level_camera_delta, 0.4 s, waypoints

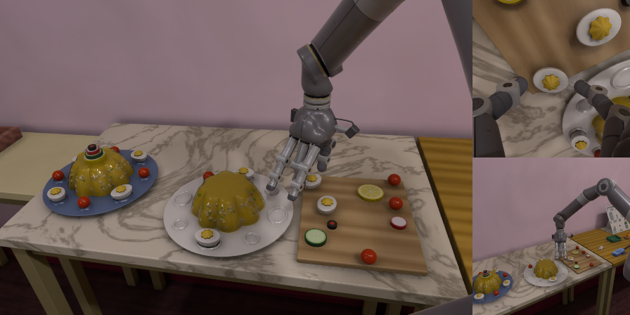R 151 533 763, -2 100 -3, -68 -3 -73, 67, tips 0 -46 176, 30 125 156, 0 44 178, -30 124 157. Base. Camera 592, -4 53 85, 100 7 0

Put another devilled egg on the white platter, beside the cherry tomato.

R501514499500500500501t500499500i500500500m500501500r500500500 B500500500
